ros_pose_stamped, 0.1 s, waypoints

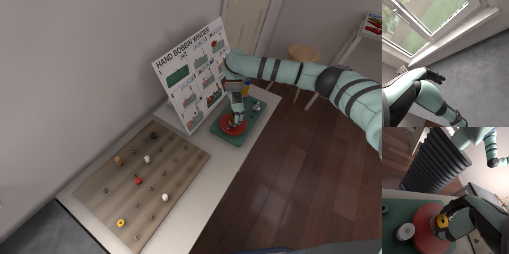R 187 -581 61, 0 0 -100, 0 100 0, 27, tips 13 20 104, 20 59 105, 5 60 105. L 537 159 318, 0 0 -100, -100 0 0, 81, tips 13 10 103, 18 -89 104, 3 -90 105. Base. Camera 402 -136 612, -7 -60 -79, -100 8 3
right_pose: {position: {x: 0.1872, y: -0.5815, z: 0.0608}, orientation: {x: -0.002, y: -1.000, z: -0.001, w: 0.001}}
right_gripper: {position: 0.0268}
right_thumb: {thumb_x: 0.0130, thumb_y: 0.0199, thumb_z: 0.1044}
right_index: {index_x: 0.0202, index_y: 0.0590, index_z: 0.1052}
right_middle: {middle_x: 0.0052, middle_y: 0.0596, middle_z: 0.1048}
left_pose: {position: {x: 0.5375, y: 0.1585, z: 0.3184}, orientation: {x: 0.707, y: -0.707, z: -0.002, w: 0.000}}
left_gripper: {position: 0.0806}
left_thumb: {thumb_x: 0.0128, thumb_y: 0.0103, thumb_z: 0.1033}
left_index: {index_x: 0.0178, index_y: -0.0890, index_z: 0.1043}
left_middle: {middle_x: 0.0034, middle_y: -0.0895, middle_z: 0.1053}
base: {forward: 0.0000, left: 0.0000, turn_left: 0.000}

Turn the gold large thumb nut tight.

right_pose: {position: {x: 0.1864, y: -0.5812, z: 0.0603}, orientation: {x: -0.089, y: -0.996, z: -0.002, w: 0.002}}
right_gripper: {position: 0.0081}
right_thumb: {thumb_x: 0.0150, thumb_y: 0.0428, thumb_z: 0.0964}
right_index: {index_x: 0.0182, index_y: 0.0470, index_z: 0.1022}
right_middle: {middle_x: 0.0052, middle_y: 0.0496, middle_z: 0.1008}
left_pose: {position: {x: 0.5373, y: 0.1590, z: 0.3185}, orientation: {x: 0.707, y: -0.707, z: -0.001, w: 0.000}}
base: {forward: 0.0001, left: -0.0003, turn_left: 0.000}
